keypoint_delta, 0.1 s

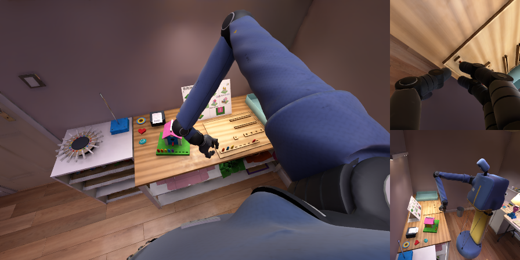R 121 793 497, 48 84 26, 32 -44 84, 12, tips 0 -18 176, 15 17 178, -15 16 178. Base. Head -22 50. Camera 910, 0 77 64, 100 0 0

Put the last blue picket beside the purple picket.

R555499520498501499498498508t500500500i500500500m500500500 B500500500
